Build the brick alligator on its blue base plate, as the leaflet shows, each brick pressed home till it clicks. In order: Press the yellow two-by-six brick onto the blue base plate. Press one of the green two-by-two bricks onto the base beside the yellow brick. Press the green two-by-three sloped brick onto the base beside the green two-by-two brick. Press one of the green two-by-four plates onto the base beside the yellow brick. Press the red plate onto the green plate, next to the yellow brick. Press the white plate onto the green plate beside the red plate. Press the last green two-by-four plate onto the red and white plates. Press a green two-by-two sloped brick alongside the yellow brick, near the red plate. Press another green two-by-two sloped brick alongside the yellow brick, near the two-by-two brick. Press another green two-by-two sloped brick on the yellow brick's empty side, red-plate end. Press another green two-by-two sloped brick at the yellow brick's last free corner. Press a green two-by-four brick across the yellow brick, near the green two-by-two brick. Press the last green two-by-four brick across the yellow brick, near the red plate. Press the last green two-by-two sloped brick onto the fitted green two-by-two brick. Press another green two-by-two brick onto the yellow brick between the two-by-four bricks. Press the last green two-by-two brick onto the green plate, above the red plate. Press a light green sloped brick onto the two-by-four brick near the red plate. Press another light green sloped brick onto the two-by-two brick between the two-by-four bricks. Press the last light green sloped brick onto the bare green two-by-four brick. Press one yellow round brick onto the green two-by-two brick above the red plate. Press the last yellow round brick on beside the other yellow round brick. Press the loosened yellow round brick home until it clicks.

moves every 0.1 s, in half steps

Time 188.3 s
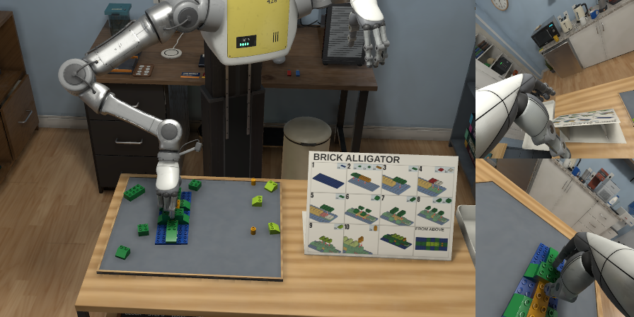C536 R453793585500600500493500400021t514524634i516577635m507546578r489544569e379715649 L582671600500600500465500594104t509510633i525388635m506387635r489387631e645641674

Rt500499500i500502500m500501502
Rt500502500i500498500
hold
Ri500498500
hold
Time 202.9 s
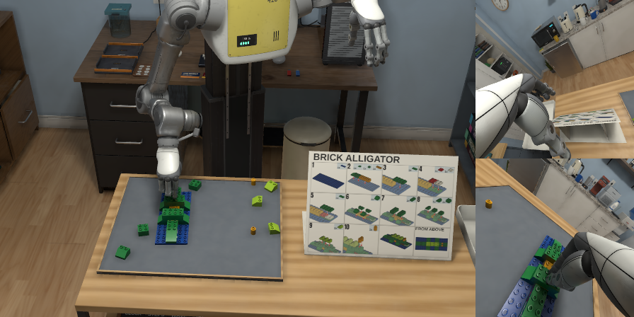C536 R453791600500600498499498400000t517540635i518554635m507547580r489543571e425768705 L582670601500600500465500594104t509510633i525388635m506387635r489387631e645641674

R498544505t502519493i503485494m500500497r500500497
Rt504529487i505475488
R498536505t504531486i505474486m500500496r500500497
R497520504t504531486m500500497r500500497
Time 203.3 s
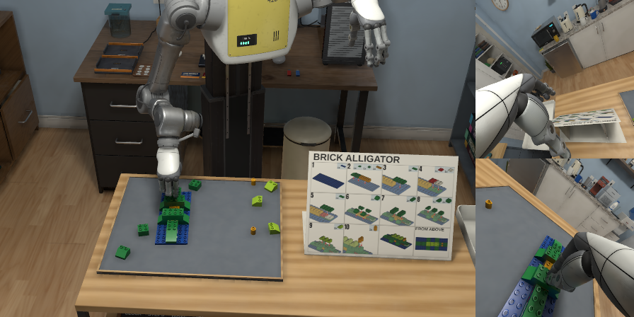C536 R453791600500600498499498400000t517540635i519550634m507547576r489543568e426768705 L582671601500600500465500594104t509510633i525388635m506387635r489387631e645641674

R496502506505500502500t504531486m500500497r500500497
R496488506t504531486m500500497r500500497
R494474505t503527488i504480489r500500499
R491468504t501513494i501494496m500500502r500500502
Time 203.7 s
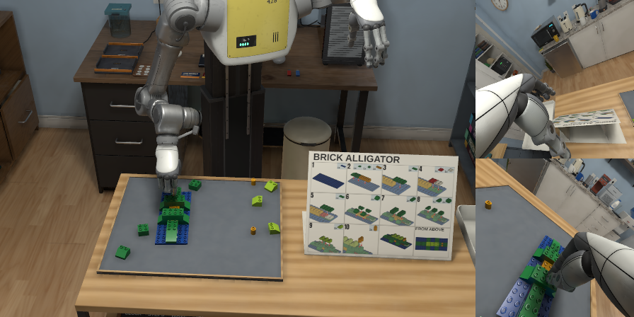C536 R452788601500600500499500400000t517542634i519552634m507547573r489543565e425768704 L581671600500600500465500594104t509510633i525388635m506387635r489387631e645641674

R488474503t499498499i498512502m500500506r500500506
R485482501t499492500i498516501m500500506r500500506
R489490501i498513501m500500504
R494496501t499493501
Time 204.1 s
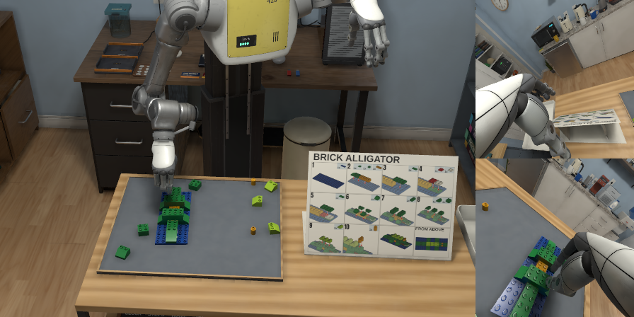C536 R449784601500600500499500400005t516535634i517566635m507547580r489543571e423767702 L582670600500600500465500594104t509510633i525388635m506387635r489387631e645641674

hold
hold
hold
R496502497500496500500t500497500i500503500
R491504486500490500500t499494500i500506500
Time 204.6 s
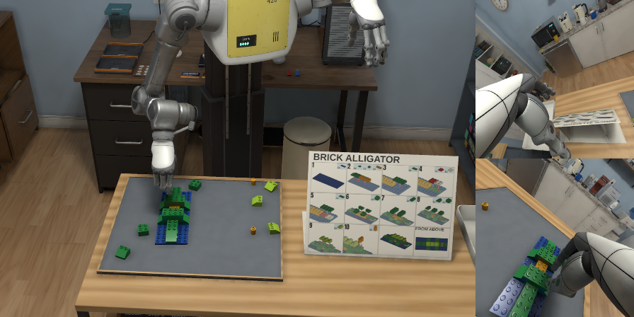C536 R449785600500600500500500400008t516533634i516568635m507547580r489543571e422767702 L582670600500600500465500594104t509510633i525388635m506387635r489387631e645641674

R478508466500476500500t499491500i500510500
R465512444500460500500t499491500i500509500
R450514422500446500500
R442514410499438498500
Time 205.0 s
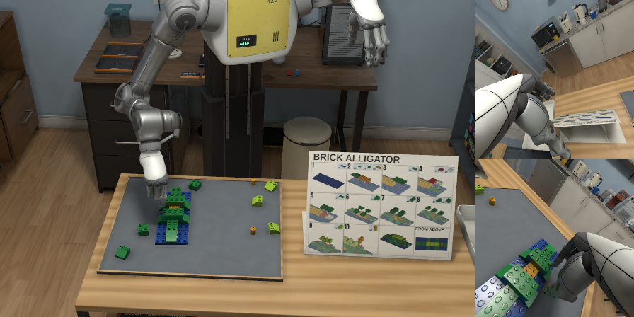C536 R442788589499600501528501404023t514523634i517578635m507547580r489543571e406760692 L582670600500600500465500594104t509510633i525388635m506387635r489387631e645641674

R440508405499434498500
R439500403499434498500
R439494403499436498500e445414378
R440494405499436498500e478428373
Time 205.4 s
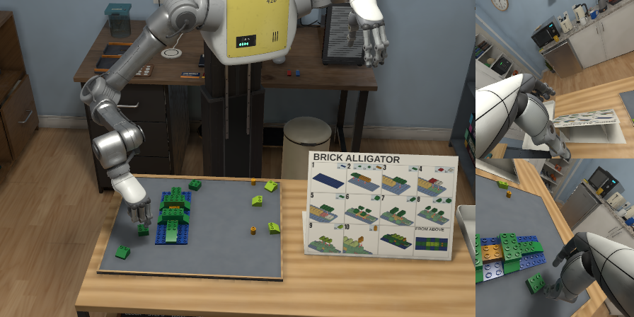C536 R429789567499600501570502428025t514522634i517579635m507547580r489543571e388741668 L581670600500600500465500594104t509510633i525388635m506387635r489387631e645641674

R447506416497444499500
R457520432497454499500
R473522457498470501500
R486516480498484501500
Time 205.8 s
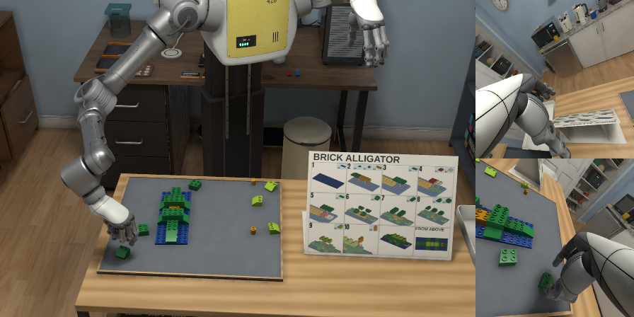C536 R420793552500600500590500456025t514522634i517579635m507547580r489543571e391733647 L581671600500600500465500594104t509510633i525388635m506387635r489387631e645641674

R496508495
R499500503
hold
hold
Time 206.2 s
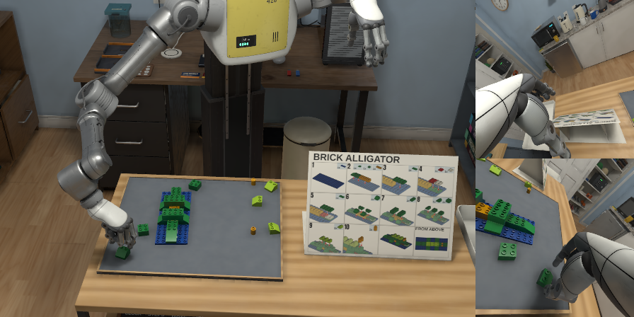C536 R419794551500600500591500459025t514522634i517579635m507547580r489543571e392733645 L581670600500600500465500594104t509510633i525388635m506387635r489387631e645641674

hold
hold
R504498503
hold
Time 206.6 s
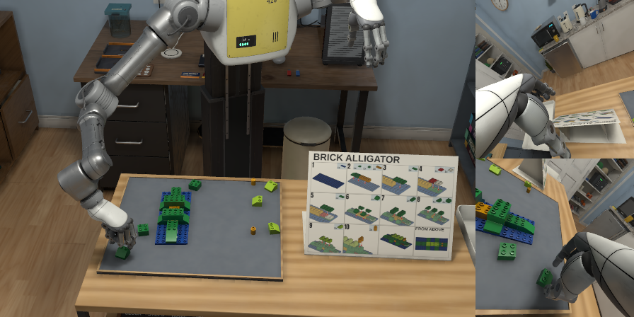C536 R419795551500600500591500459025t514522634i517579635m507547580r489543571e393733645 L581671600500600500465500594104t509510633i525388635m506387635r489387631e645641674

R502496504
hold
hold
hold
R501502502
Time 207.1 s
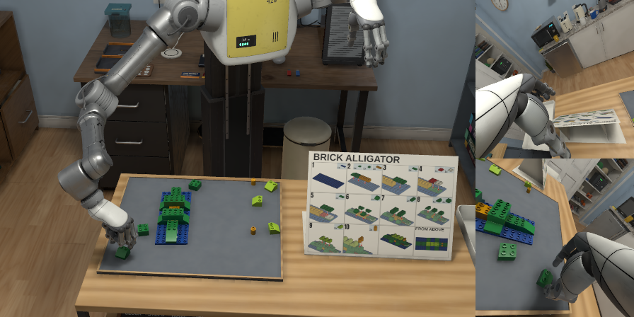C536 R419794551500600500591500459025t514522634i517579635m507547580r489543571e392733645 L581671600500600500465500594104t509510633i525388635m506387635r489387631e645641674

R502508499500498500500
R502516499
R503520501
R502518504
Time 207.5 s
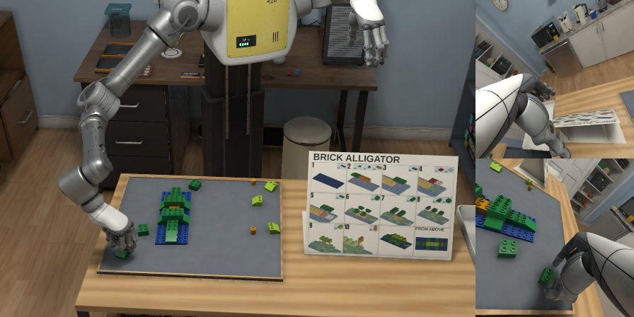C536 R419798551500600500591500459025t514522634i517579635m507547580r489543571e394734644 L581671600500600500465500594104t509510633i525388635m506387635r489387631e645641674

R501512502
R499508503
R502504504
hold
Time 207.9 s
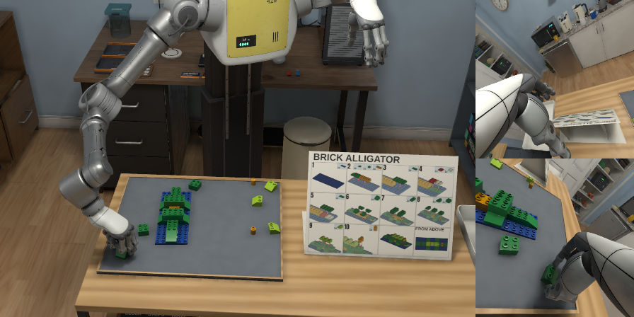C536 R419801551500600500591500459025t514522634i517579635m507547580r489543571e395735644 L581671600500600500465500594104t509510633i525388635m506387635r489387631e645641674

hold
R501498502t501503500i500499500
Rt501506500i500495500
Rt501506500
Rt501505500i500495500
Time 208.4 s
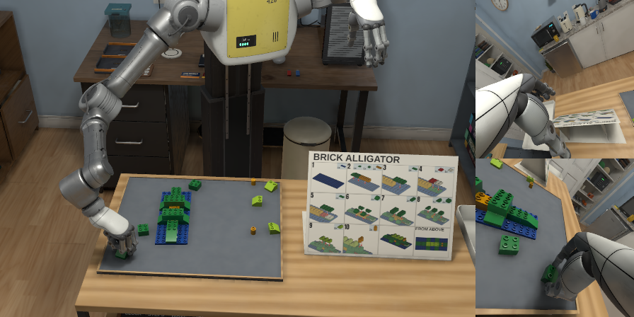C536 R419801551500600500591500459018t515527634i517575635m507547580r489543571e395735644 L581671600500600500465500594104t509510633i525388635m506387635r489387631e645641674

Rt501504500i500495500
Rt500499500i500498500
Rt501510498i501490498m500500499r500500499
Rt502521494i503480494m500500497r500500497
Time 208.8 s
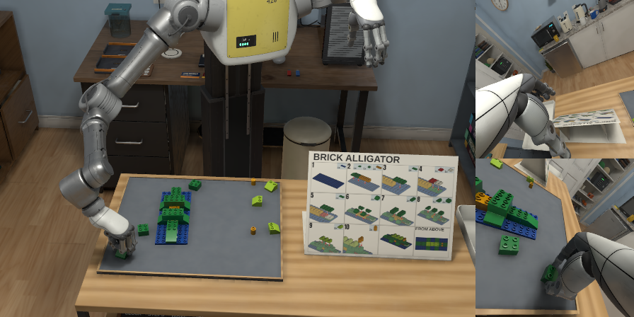C536 R419801551500600500591500459016t515528634i517573636m507547580r489543571e395735644 L581671600500600500465500594104t509510633i525388635m506387635r489387631e645641674

R502494504t503529490i504473490m500500496
R505482506t503528490r500500497
R512468512500496500500t503528490i504472489m500500497r500500497
R532456527500488500500t503528490m500500497r500500497
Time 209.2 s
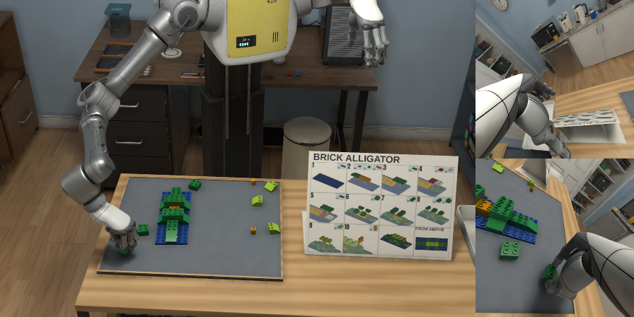C536 R421797552500600500592500462013t515531634i519572636m507547575r489543567e394734645 L581671600500600500465500594104t509510633i525388635m506387635r489387631e645641674

R553450542500480500500t503528490m500500497r500500497
R568458556500474500500t503528490m500500497r500501497
R579470565501470497500t503528490m500500497r500501497
R584486566501468497500t503528490m500500497r500501497
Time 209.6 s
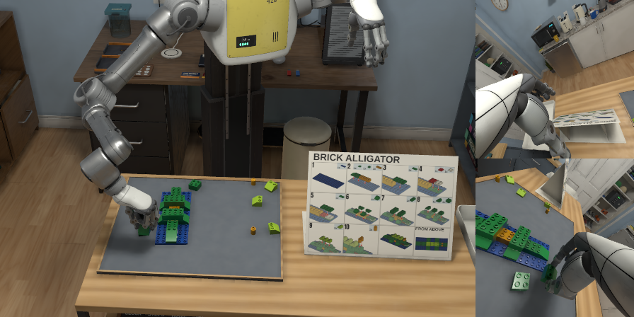C536 R437789564500600499598500480013t515531634i520572636m507547571r489544563e390733650 L581670600500600500465500594104t509510633i525388635m506387635r489387631e645641674

R584494566502470499500t503528490m500500497
R576494559502472499500t504528490m500501498r500501498
R563492550502476499500t504528490m500501498
R539490532502486499500t504528490m500501499r499502499
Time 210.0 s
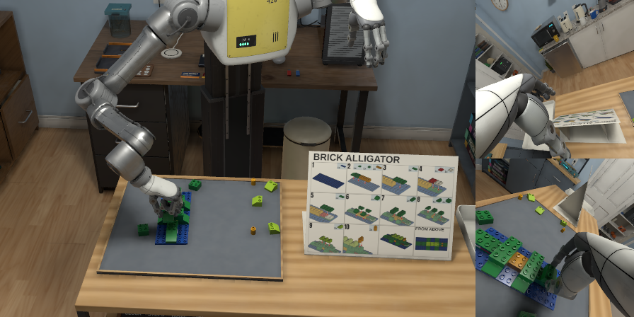C536 R451788576499600500600501499013t515531634i520572636m507548568r489546560e390735652 L581671600500600500465500594104t509510633i525388635m506387635r489387631e645641674

R521488517501494497500
R508492507
R503496505500498500500
hold
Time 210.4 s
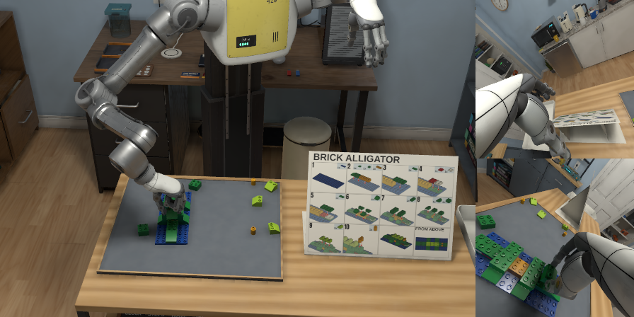C536 R453787577500600500600500501013t515531634i520572636m507548568r488547560e390735652 L581671600500600500465500594104t509510633i525388635m506387635r489387631e645641674

hold
R501500497498512496500
R500504496496522495500
R498512501496516497500
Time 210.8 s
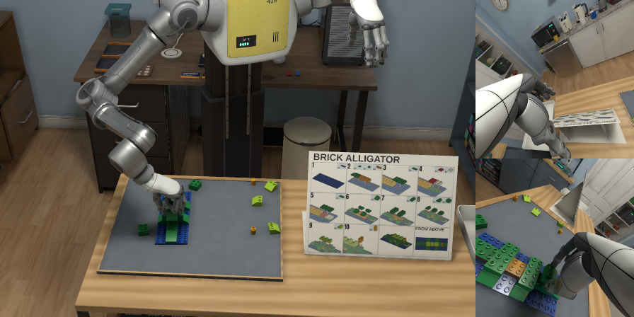C536 R453788576502600499600498493013t515531634i520572636m507548568r488547560e390737654 L581671600500600500465500594104t509510633i525388635m506387635r489387631e645641674

R499516503
R502520504
R502520504
R503514505t507528490
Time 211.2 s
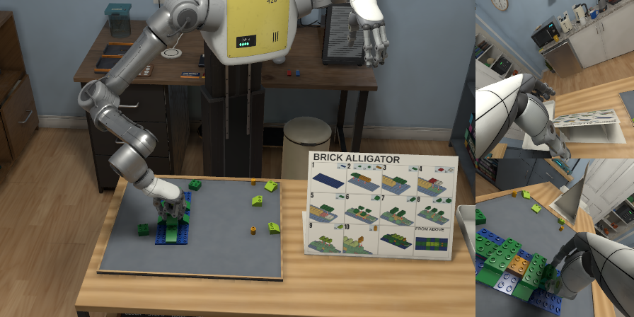C536 R453793576502600498600498491013t515531634i520572636m507548568r488547560e391739656 L581671600500600500465500594104t509510633i525388635m506387635r489387631e645641674

R500508504t507528490
R500506504t507528490
R502506504t507528490
Rt508528490
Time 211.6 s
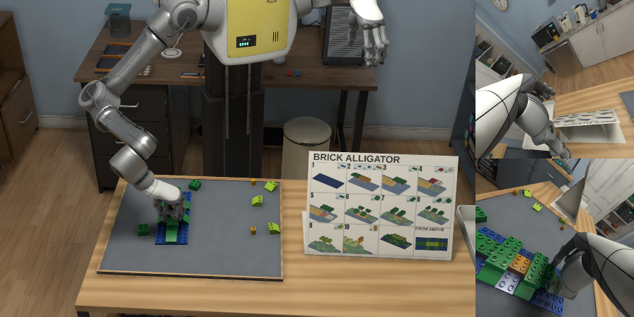C536 R453794576502600498600498491013t515531634i520572635m507548568r488547560e392739656 L581670600500600500465500594104t509510633i525388635m506387635r489387631e645641674

Rt508528490
Rt508528490
Rt508528490
Rt509528490
R499500503500502500500t509528490
R500496504t509528490
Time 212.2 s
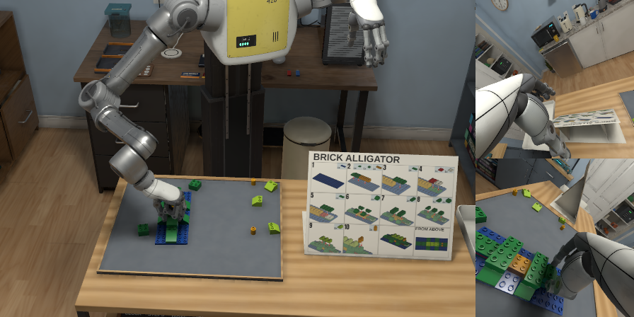C536 R453794576502600498599498490013t515531634i520572636m507548568r488547560e392739656 L581671600500600500465500594104t509510633i525388635m506387635r489387631e645641674

Rt509528490
R499498503t509528490
R499500503t510528490
R501504502t510528490
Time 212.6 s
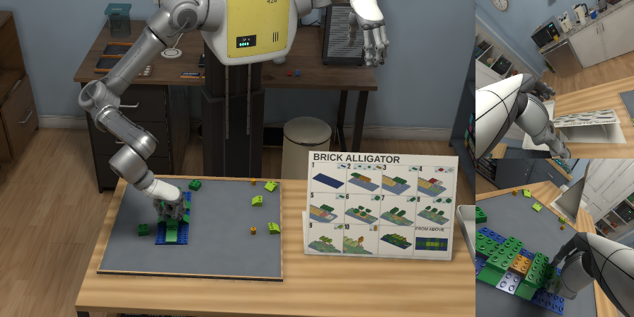C536 R453794577502600498599498490013t515531634i520572636m507548568r488547560e391739657 L581671600500600500465500594104t509510633i525388635m506387635r489387631e645641674

R501510502t510528490
R502514504t510528490
R502520504t511528490
R501522502t511528490
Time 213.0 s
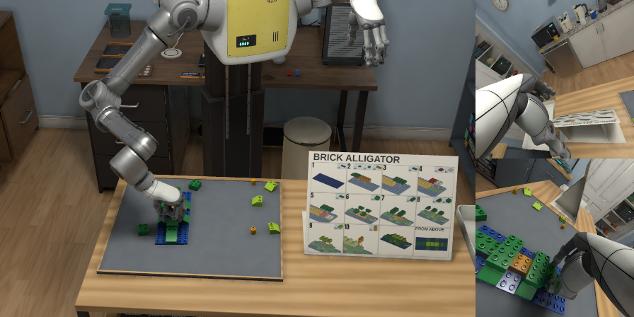C536 R453795577502600497599498490013t515531634i520571635m507548568r488547560e392740657 L581670601500600500465500594104t509510633i525388635m506387635r489387631e645641674

Rt503528490
Rt503528491
R499520503t503528490
Rt503528490
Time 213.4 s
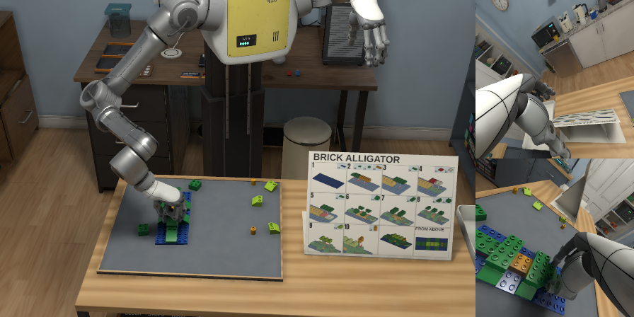C536 R453795577502600497599498490013t515530634i521571635m507548568r488547560e392740656 L582671601500600500465500594104t509510633i525388635m506387635r489387631e645641674

R499518503t503528490
R499508503t503528490
R499498503t502522494i500479493
R499498503t500508498i499493498
Rt500500499i501500500
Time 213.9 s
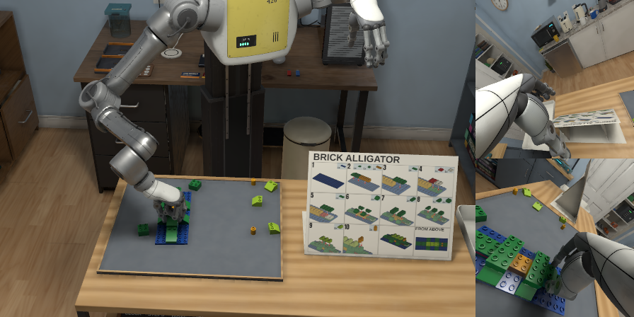C536 R453795577502600498600498490014t515530634i520571635m507548568r488547560e392740656 L582671600500600500465500594104t509510633i525388635m506387635r489387631e645641674

Rt500499500i501500500
Ri501500500
Rt500499500
R499496503t500498500i500501500
